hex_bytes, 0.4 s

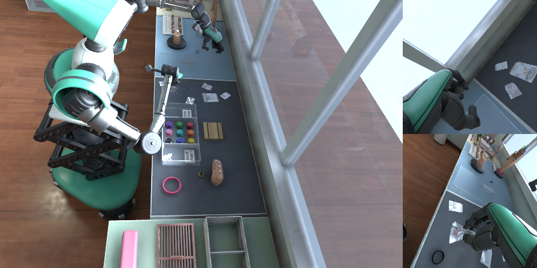R -19 1003 1078, 0 100 1, 16 -1 99, 2, tips 15 38 124, 24 54 125, 6 54 125, -10 41 64, -22 39 59. L 184 900 1270, 1 100 0, -96 1 26, 22, tips 17 -21 107, 16 -73 108, 6 -43 74, -10 -41 66, -21 -39 59. Base. Camera 1827, 11 78 62, 99 -14 0

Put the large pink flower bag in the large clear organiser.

7FE8017D6800800800FFF8008008008008008008008008008007FD80F800800800800800800800800800C53800800800800800800800800800800800800800800800800800800
